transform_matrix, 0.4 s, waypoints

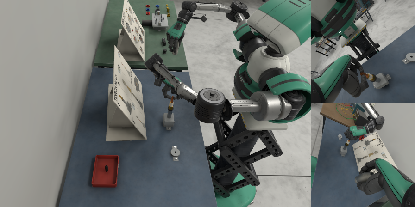R 375 -295 264, 1 1 -100, 58 81 1, 21, tips 15 28 124, 24 64 125, 6 64 125, -10 43 56, -22 42 51. L 400 -7 166, 0 -1 -100, 100 -1 0, 1, tips 18 -35 106, 18 -57 108, 7 -45 63, -10 -43 56, -22 -42 50. Base. Camera 570 862 973, -8 -72 -69, -100 3 8
right matrix: -0.813 0.582 0.009 0.375 0.582 0.813 0.009 -0.295 -0.002 0.012 -1.000 0.264; gripper: 0.021; thumb: 0.015 0.028 0.124; index: 0.024 0.064 0.125; middle: 0.006 0.064 0.125; ring: -0.010 0.043 0.056; little: -0.022 0.042 0.051
left matrix: 0.008 1.000 0.001 0.400 1.000 -0.008 -0.013 -0.007 -0.013 0.001 -1.000 0.166; gripper: 0.001; thumb: 0.018 -0.035 0.106; index: 0.018 -0.057 0.108; middle: 0.007 -0.045 0.063; ring: -0.010 -0.043 0.056; little: -0.022 -0.042 0.050
base: 0.000 0.000 0.000

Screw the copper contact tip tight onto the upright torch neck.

right matrix: -0.813 0.582 0.009 0.374 0.582 0.813 0.009 -0.294 -0.002 0.013 -1.000 0.265; gripper: 0.006; thumb: 0.017 0.046 0.119; index: 0.022 0.054 0.121; middle: 0.006 0.058 0.122; ring: -0.010 0.042 0.056
left matrix: 0.627 0.779 0.000 0.399 0.779 -0.627 -0.004 -0.006 -0.003 0.003 -1.000 0.166; gripper: 0.000; thumb: 0.021 -0.047 0.100; index: 0.021 -0.044 0.100; ring: -0.010 -0.044 0.055
